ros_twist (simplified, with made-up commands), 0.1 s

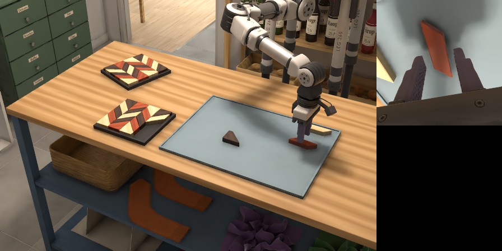R 726 230 52, 0 0 -100, 100 -7 0, 38. Base. Camera 2051 609 1009, -70 -43 -56, -51 86 -2

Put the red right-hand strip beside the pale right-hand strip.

twist: {linear: {x: 0.002, y: -0.001, z: -0.039}, angular: {x: 0.00, y: 0.00, z: 0.00}}
gripper: {position: 0.038}
cmd_vel: {linear: {x: 0.000, y: 0.000}, angular: {z: 0.00}}
